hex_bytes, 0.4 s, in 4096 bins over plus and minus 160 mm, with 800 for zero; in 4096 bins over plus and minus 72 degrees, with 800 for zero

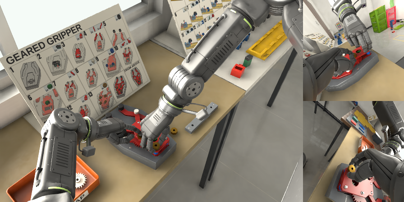R 20 626 431, 0 100 1, -81 1 -59, 16, tips 12 25 104, 20 53 105, 5 52 105, -8 34 50, -18 33 45. L -66 636 440, 36 93 -5, -68 22 -69, 0, tips 27 -65 79, 24 -92 102, 4 -33 54, -8 -31 50, -19 -31 46. Base. Camera 701, 1 72 69, 100 -1 0

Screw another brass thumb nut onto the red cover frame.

8058097FA7FE80190FFCF80780D7FF8008008008008008008028057E87FC80A7F17FE806800800800800FFF800800800800800800800800800800800800800800800800800800
